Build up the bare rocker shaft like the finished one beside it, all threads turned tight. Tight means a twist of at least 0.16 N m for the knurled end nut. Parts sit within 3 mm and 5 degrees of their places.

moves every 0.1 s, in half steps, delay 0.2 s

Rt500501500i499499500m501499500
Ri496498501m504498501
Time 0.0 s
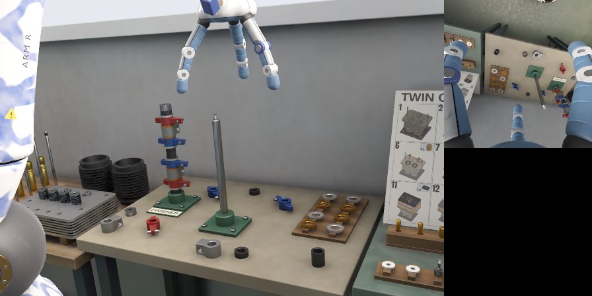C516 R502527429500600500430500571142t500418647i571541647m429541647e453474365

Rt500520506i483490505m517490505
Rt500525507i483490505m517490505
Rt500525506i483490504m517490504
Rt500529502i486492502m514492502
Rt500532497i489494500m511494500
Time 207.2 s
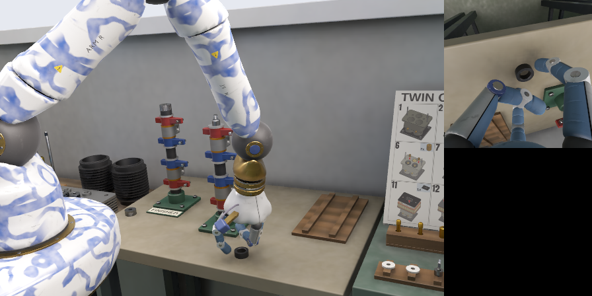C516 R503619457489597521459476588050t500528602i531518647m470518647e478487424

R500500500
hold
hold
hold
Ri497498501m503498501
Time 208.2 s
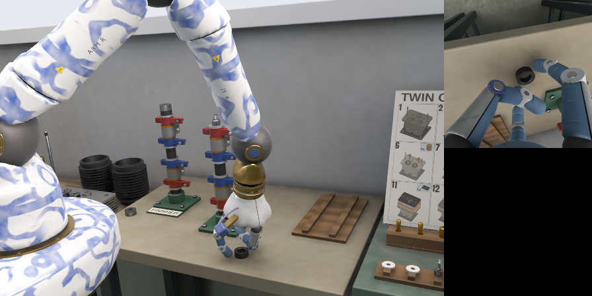C516 R503620457490597521459476588045t500528602i528516648m473516648e478487424

Ri495497500m505497500
Ri494497499m505497499
Ri495497499m505497499
Ri494497499m505497499
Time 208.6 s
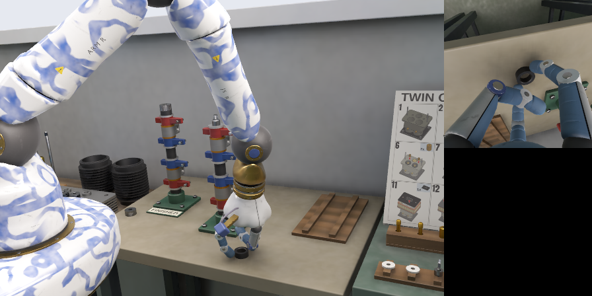C516 R503620457490597521459476588037t500528602i523513648m477513648e478487424

Ri494497499m505497500
Rm505498500
R500496500
R499476507
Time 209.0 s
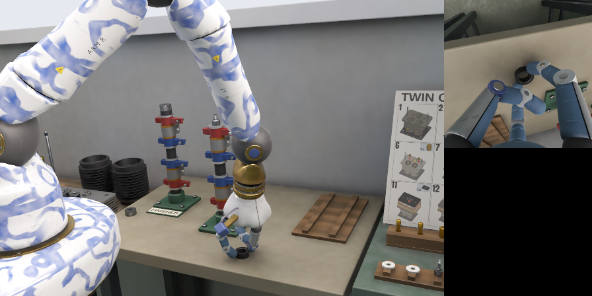C516 R503620457490597522459476588034t500528602i520510648m479511649e478487424

R496452515497502499500i495500498e466464521
R493426523e445446529
R491408528496500497500e434440525
R491398531e427440515
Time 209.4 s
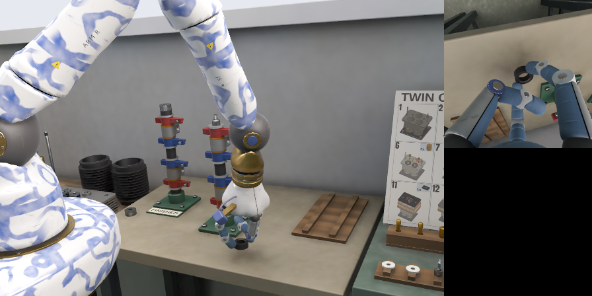C516 R502611460491597521460477589034t500528602i520510648m479511649e472480427

R491396531497500499500e429448510
R492396530
R493394532499500503500
R491394533502500504500
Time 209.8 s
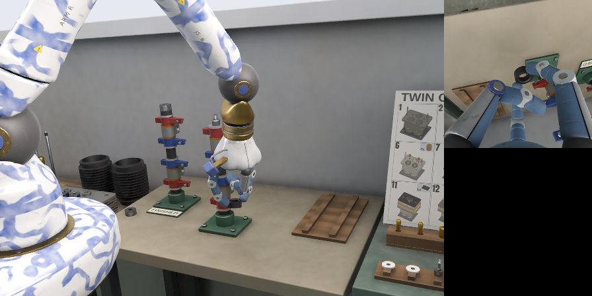C516 R500589466492598519459480589034t500528602i520510648m478511649e456468430

R491394533504500503500
R491396533505498502500
R491398537506498504500
R489408545504500505500
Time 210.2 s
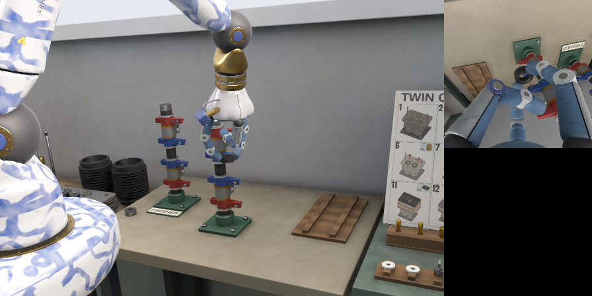C516 R498566473491597521459478589034t500528602i520510648m478511649e444462428

R488420553504500505500
R488442559506500504500
R490470558
R493494550
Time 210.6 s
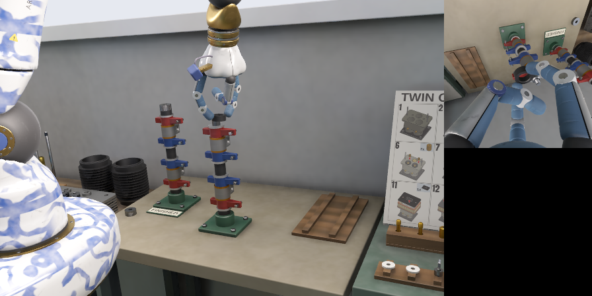C516 R495549484489596524460474588034t500528602i520510648m478511649e439460428

R492506539
R495506522
hold
hold
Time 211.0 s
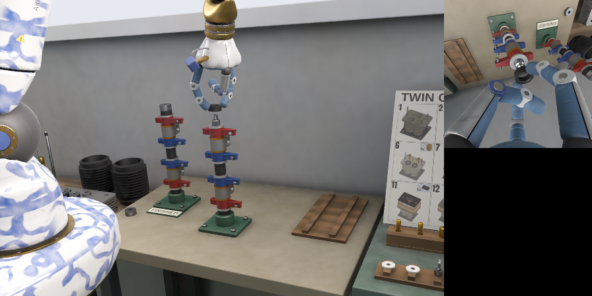C516 R494549492488596524460473587034t500528602i520510648m478511649e441461431

hold
R499510498502500495500
R498518496504500489500
R498520496504500489500
R499518498
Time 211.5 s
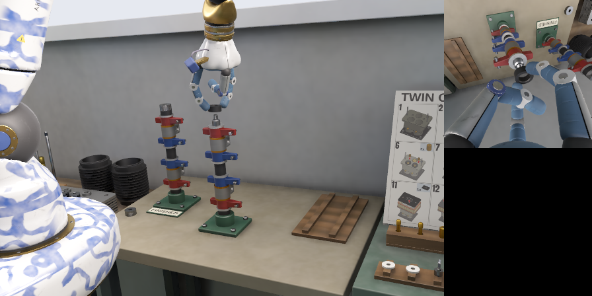C516 R494550492491596526459473587034t500528602i520510648m478511649e439461431

R502514499
R500510500
R500506500
R500502500
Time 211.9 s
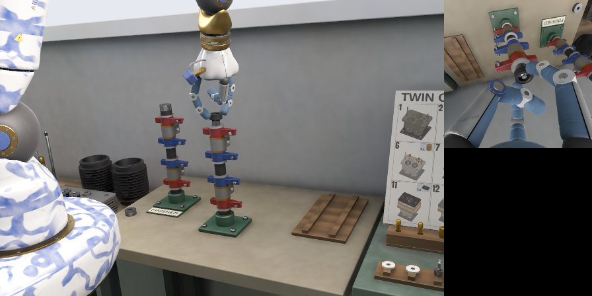C516 R494554492494596527458473587034t500528602i520510648m478511649e439461430

hold
hold
R500506500
R499512498
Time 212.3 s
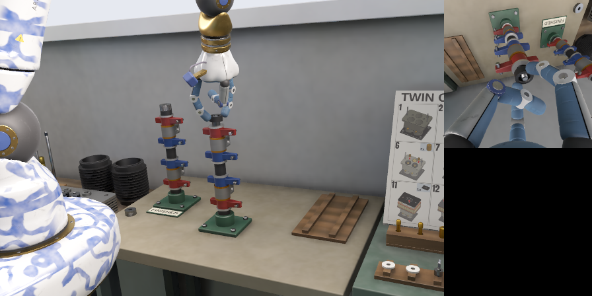C516 R494555492494596527458473587034t500528602i520510648m478511649e439461431

R499510498
hold
hold
R500500500
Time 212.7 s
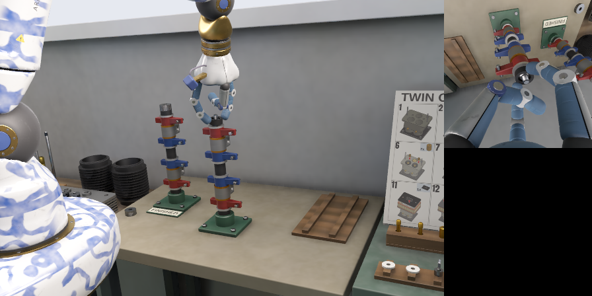C516 R494556492494596527458473587034t500528602i520511648m478511649e440461431

Ri504502500m496503500
Ri503502499m497502499
Ri503502499m497502499
Ri503502499m497502499
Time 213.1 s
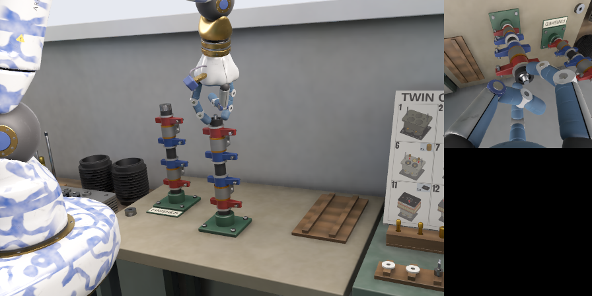C516 R494556492494596527458473587035t500528602i521511648m477512649e440461431

Ri504503500m497502499
Ri504503500m497503499
Ri504503500m497503499
Ri505503500m497503499
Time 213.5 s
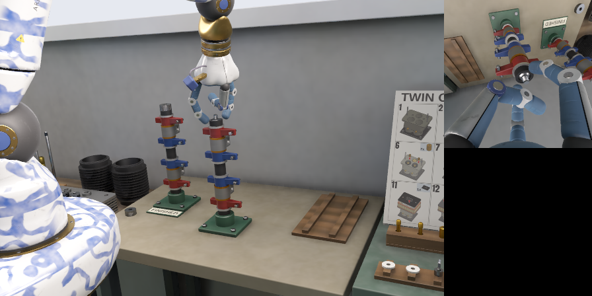C516 R494556492494596527458473587041t500528602i525514647m474514648e440461431

Ri505503500m496502500
Rm497502500
Rm498501500
hold
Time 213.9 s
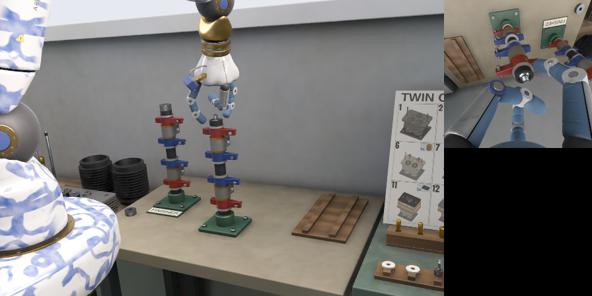C516 R494556492494596527458473587048t500528602i530517647m471517647e440461431

hold
R485496516498496501500
R469496533496494500500
R449504542495490498500
R433516541495488498500
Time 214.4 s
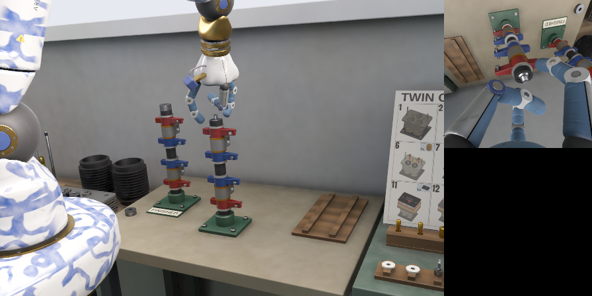C516 R492556494493596526457474586050t500528602i531518647m469518647e439461432

R423532533493488499500
R415546527492486497500
R416556525492486497500
R420564523492486497500
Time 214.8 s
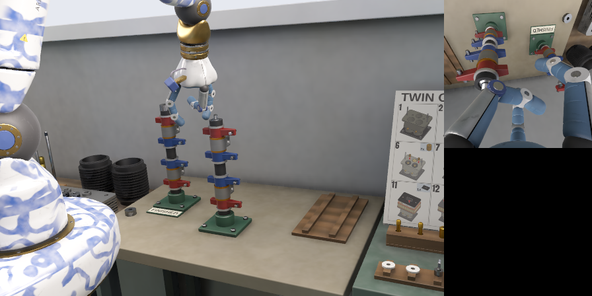C516 R477561502493598520450479584050t500528602i531518647m469518647e436461435

R424568523492486497500
R427570524492486497500
R431572527492486497500
R434574529492486497500
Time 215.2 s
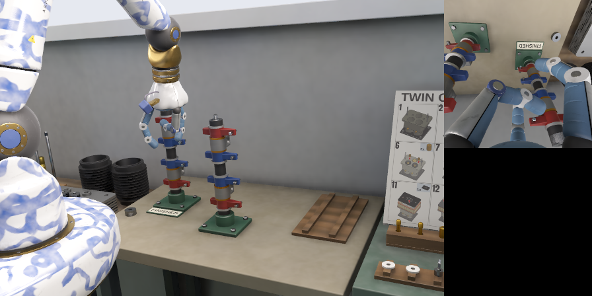C516 R461575507493599513441485579050t500528602i531518647m469518647e437463443

R434574534493486495500
R436572537493486495500
R437574539493488495500
R440574542493488495500
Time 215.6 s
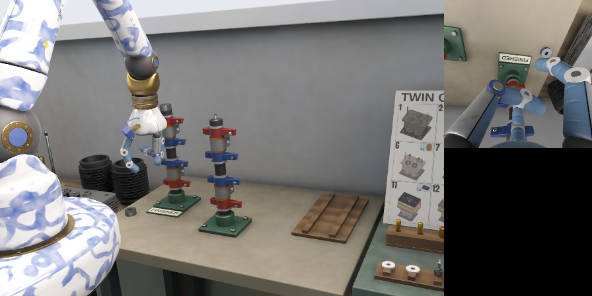C516 R447591513496600507432492573050t500528602i531518647m469518647e438470458

R446568539494488496500
R452558534496488495500
R464544526498492496500
R476530518499496498500
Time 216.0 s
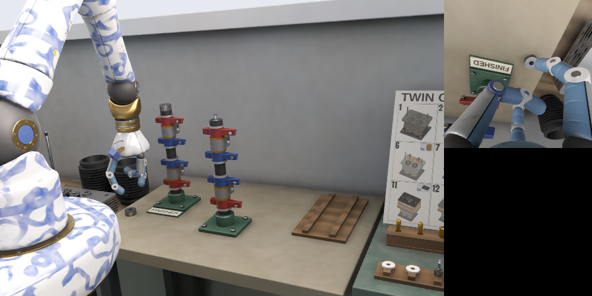C516 R435606522498600501426498567050t500528602i531518647m469518647e433480474

R489514510500498500500
hold
hold
hold
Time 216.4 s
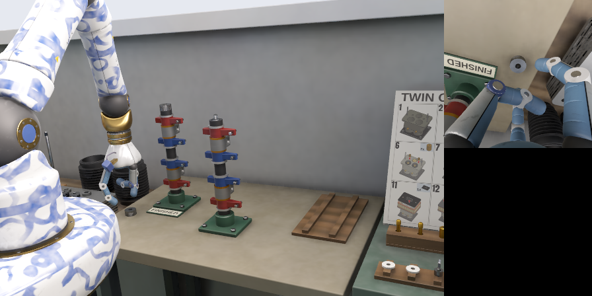C516 R430612525500600499424500565050t500528602i531518647m469518647e431484478

R500502500t500474533i493496500m506496500
R500504500t500444544i496497500m504498500
R500504500t500446538
R500504500t500468516
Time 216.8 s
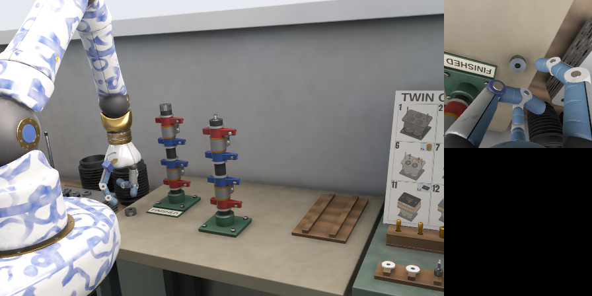C516 R430612525500600500424500565041t500518619i529517647m471516647e431484478

R500506500t500486503
R500508500
R500510500
R500512500t500497501
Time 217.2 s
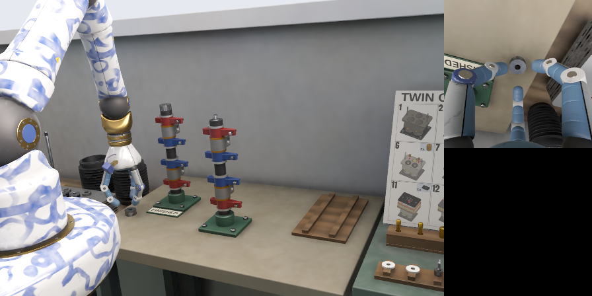C516 R430613525500600500424500565044t500473646i527515647m473516647e431485479

R500518500
R500524500
R500522500
R500516500
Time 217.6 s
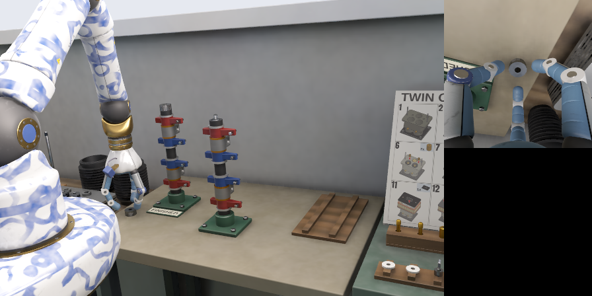C516 R430616525500600500424500565046t500469647i527515647m473516647e432487481

hold
hold
hold
Rt500506500i495498500m505497500
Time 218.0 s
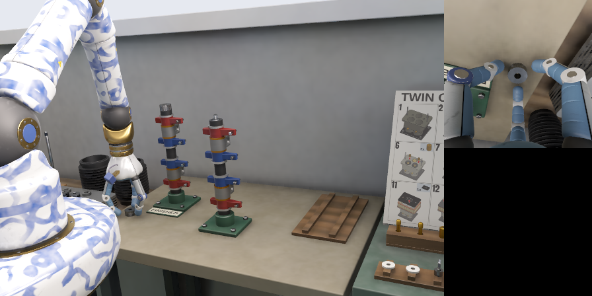C516 R430619526500600500424500565046t500469647i527515647m473516647e432489482

hold
Ri495498500m505497500
Rt500506500i495497500m505497500
Rt500505500i495497500m505497500
Rt500505500i495497500m505497500
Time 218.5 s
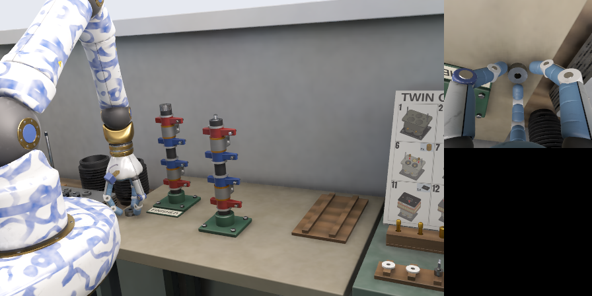C516 R430619526500600500424500565036t500475647i523513647m478513647e432489482

Rt500506500i495497500m505497500
Rt500501499i499499499m501499499
Rt500510495i487492493m513492493
Rt500520489i475486484m525486484
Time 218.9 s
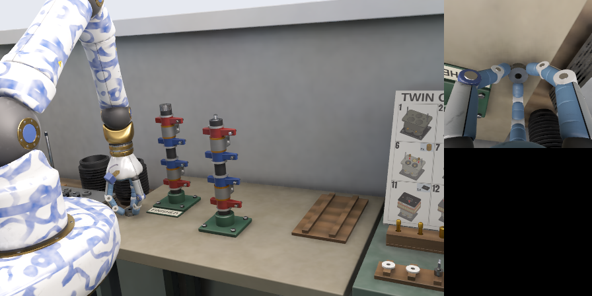C516 R430619526500600500424500565026t500480647i519511648m482511648e432489482

Rt500527485i468482477m532482476
Rt500525486
R500500500m531482477
hold
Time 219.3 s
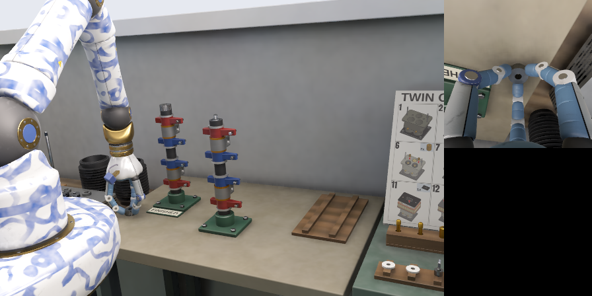C516 R430619526500600500424500565023t500482646i517510646m483510646e432489482

hold
hold
R512478492499496498500
R526456485498492496500
R541434478497488495500
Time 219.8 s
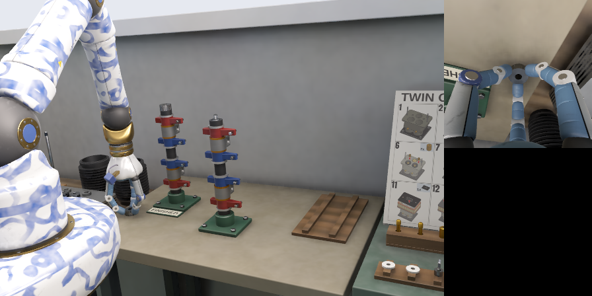C516 R431618525500600500423500564022t500482646i517510646m483510646e432488481

R550420476495484494500
R554410474495482494500
R555408471496482495500
R557408470496482495500
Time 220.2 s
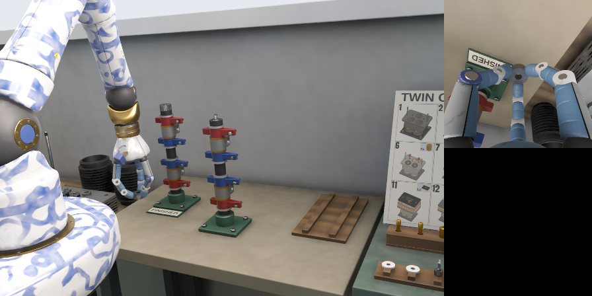C516 R441602520505600497417505555022t500482646i517510646m483510646e434477470

R559408471496482497500
R559410471499482498500
R560410473499482498500
R562412472499482498500i470481478m531483478
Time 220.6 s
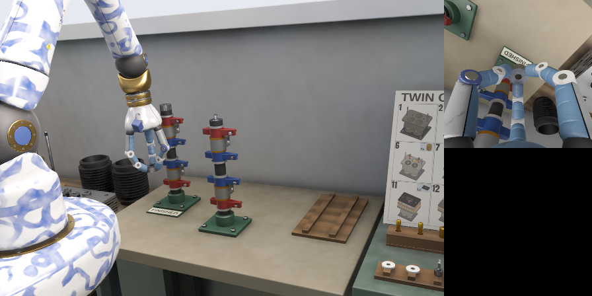C516 R453582513507600497410508544022t500482646i517510646m483510646e436468455

R562412472498482501500
R566414471499480503500
R568416472500480504500
R573420472500480504500
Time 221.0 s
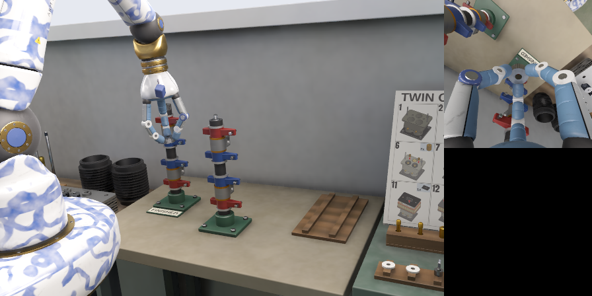C516 R467564507507600498405508531022t500482646i517510646m483510646e435462444

R577428470500480504500
R579444466501480506500
R578458465502482508500
R564476472501486506500
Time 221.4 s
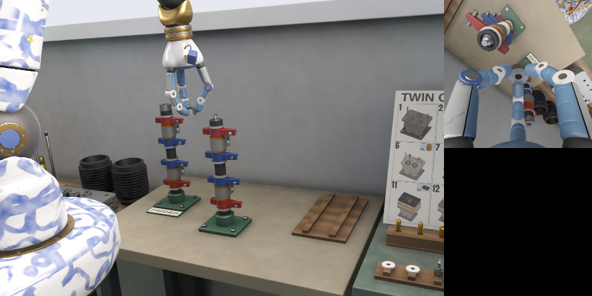C516 R482549501503600499401503516022t500482646i517510646m483510646e437461438

R543490479500492504500
R522498490500496500500
hold
hold
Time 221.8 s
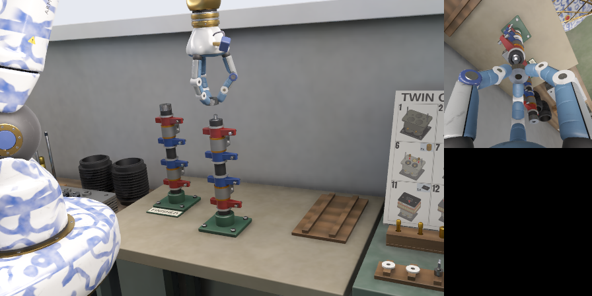C516 R492545496500600500400500509022t500481646i517510646m483510646e441463437

R500500500
hold
hold
R502512499
R501524497
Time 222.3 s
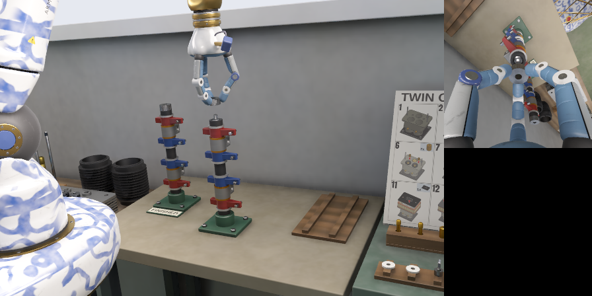C516 R492545496500600500400500509022t500481646i517510646m483510646e441462437

R501524497
R500518500
R500514500
R500512500
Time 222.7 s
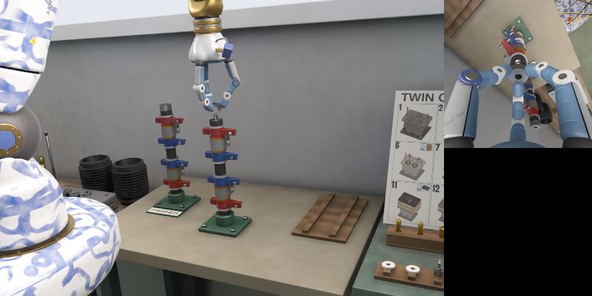C516 R493550496500600500400500509022t500481646i517510646m483510646e442463437

R500510500
R500508500
R500504500
hold
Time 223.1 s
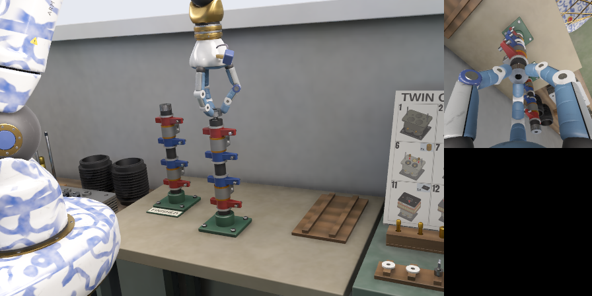C516 R493552496500600500400500509022t500481646i517510646m484510646e443463438

hold
R500502500500544500500
R500502500500588500500
R500502500500606500500
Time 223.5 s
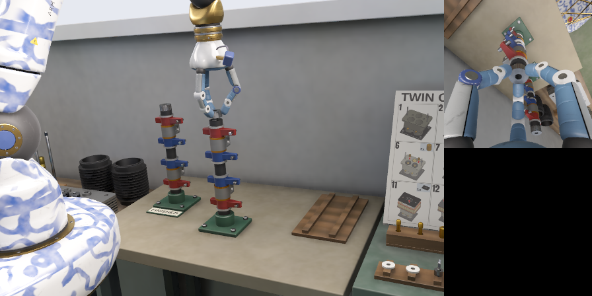C516 R493552496500600500402500521022t500482646i517510646m484510646e443463438

R500502500500610500500
R500502500500610500500
R500502500500608500500
R500502500500610500500
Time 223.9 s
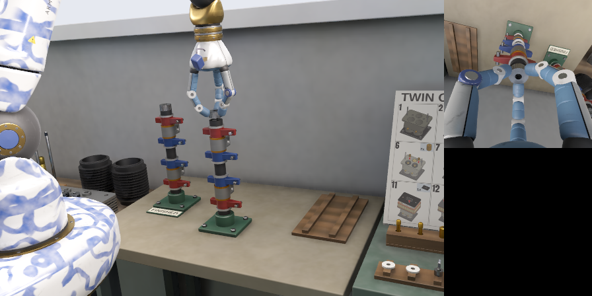C516 R493552496500600500445500584022t500481646i517509646m484510646e441463440

R500502500498610501500
R501502502498610501500
R501502502500610500500i469483478m529481478
R500500500499608498500
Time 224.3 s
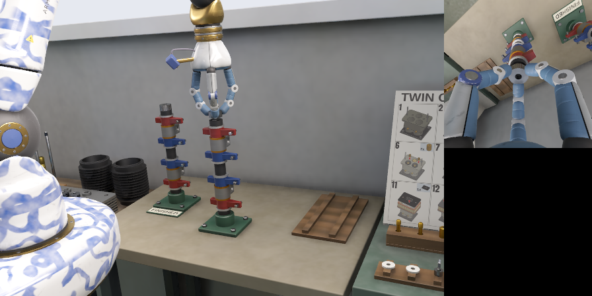C516 R493552496500600500522500598022t500481646i518509646m484510646e439463442

R501500502499610498500
R501502502499610498500
R500500500500608500500
R500500500500608500500
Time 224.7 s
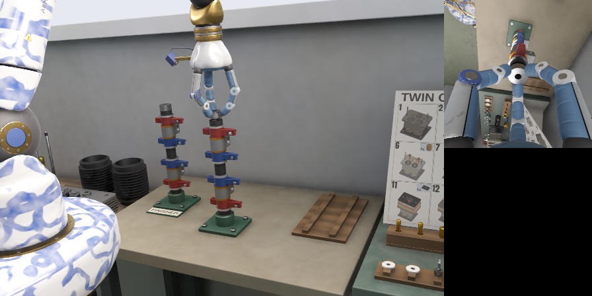C516 R492553496500600500585500552022t500481646i517509646m483509646e437463444

R501500502499610498500
R501500502499610498500
R502500499499610498500
R502500499499608498500
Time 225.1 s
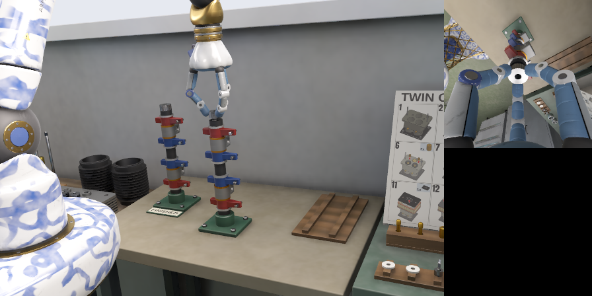C516 R492553496500600500597500476022t500481646i517510646m483509646e435463446

R502500499499608498500
R502500499502608499500
R502500499499610498500
R502500499499610498500
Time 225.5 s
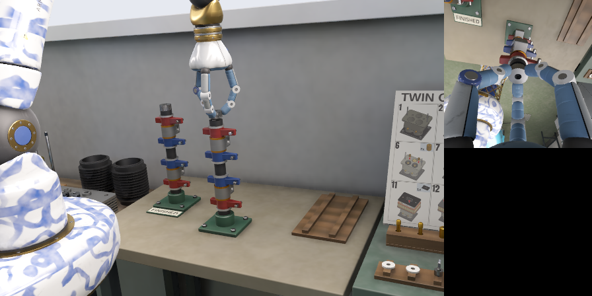C516 R492553496500600500551500414022t500481646i517510646m483509646e433463447

R502500499499608498500i470483478m531483478
R502500499500608500500
R502500499500606500500
R502500499499586498500
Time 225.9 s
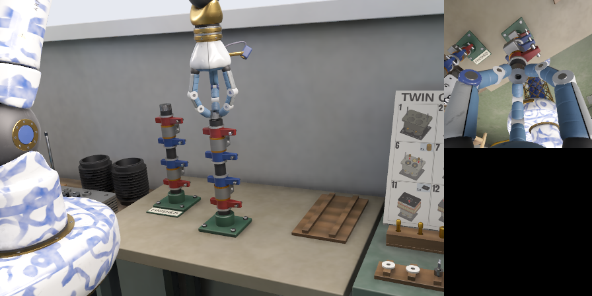C516 R492553496500600500474500403022t500481646i517510646m483509646e431464450

R502500499499564498500
R502500499500552500500e489506514
R501502497498550501500e472514538
R501502497498554501500e446532577
